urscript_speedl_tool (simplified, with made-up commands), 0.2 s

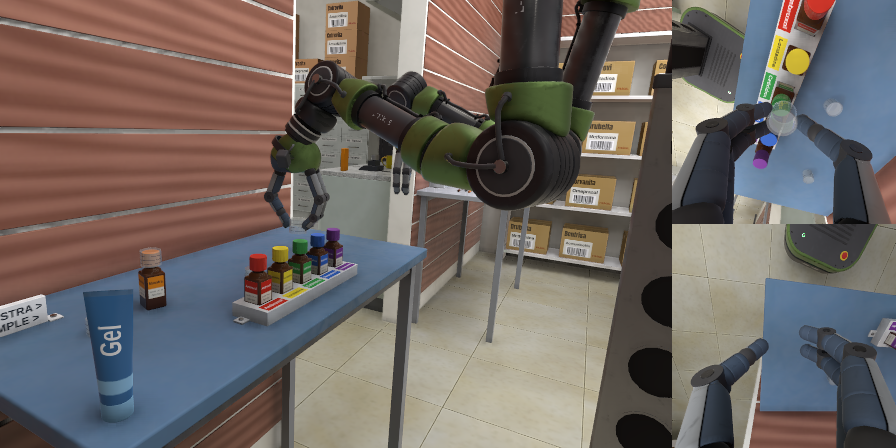R 177 146 1125, -2 100 -6, -30 -7 -95, 34, tips 0 -26 145, 12 25 147, -12 25 147. L -63 168 785, 5 100 -1, -96 5 27, 23, tips 0 20 144, 12 -21 146, -12 -20 146. Base. Camera 1091, 1 22 98, 100 -4 0

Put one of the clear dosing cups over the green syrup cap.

right: speedl(in_tool([0.000, 0.000, 0.000, 0.00, 0.00, 0.00]), a=5)
right: rq_move(186)
right: set_thumb([0.000, 0.000, 0.000])
right: set_index([0.000, 0.000, 0.000])
right: set_middle([0.000, 0.000, 0.000])
left: speedl(in_tool([0.003, -0.006, 0.018, 0.00, 0.00, 0.00]), a=5)
left: rq_move(237)
left: set_thumb([0.000, 0.000, 0.000])
left: set_index([0.000, 0.000, 0.000])
left: set_middle([0.000, 0.000, 0.000])
set_base([0.000, 0.000, 0.00])
